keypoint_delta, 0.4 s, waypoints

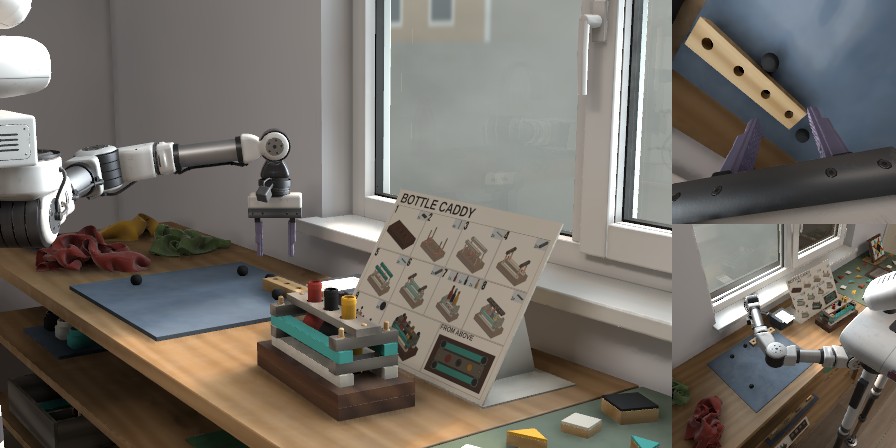R -129 437 2075, 0 100 -1, -100 0 -1, 54. Base. Camera 538, 0 18 98, 100 0 0

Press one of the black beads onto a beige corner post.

R484527570499501496500501505 B500500500
